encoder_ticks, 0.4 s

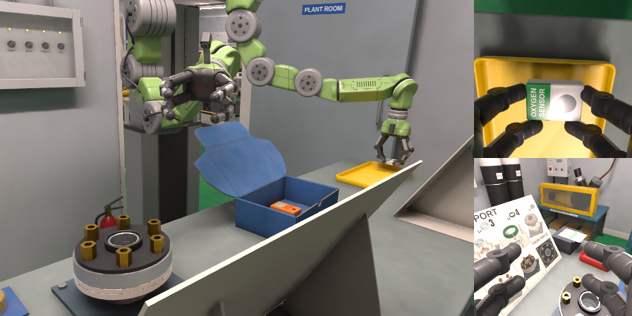R joints 8 -20 55 94 107 82 -76, 547 -441 1182, 55 -79 -25, -82 -57 0, 60, tips 19 -38 147, 18 37 147, -18 37 146, -18 -38 146. L joints 28 27 42 28 140 119 -68, 572 460 931, 1 0 -100, 100 1 1, 48, tips 18 32 146, 18 -32 146, -18 -18 144, -18 20 144. Torso joints 773. Base. Camera 1009 -846 1269, -64 72 -27, 74 67 5
2138,1821,2672,3118,3267,2983,1182,60,19,-38,147,18,37,147,-18,37,146,-18,-38,146,2368,2351,2528,2370,3637,3402,1273,48,18,32,146,18,-32,146,-18,-18,144,-18,20,144,773,0,0,2048

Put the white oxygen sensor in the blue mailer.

2138,1822,2672,3117,3267,2984,1182,60,19,-38,147,18,37,147,-18,37,146,-18,-37,147,2360,2339,2579,2366,3603,3460,1247,33,18,21,144,18,-15,142,-18,-18,144,-18,22,144,772,0,0,2048
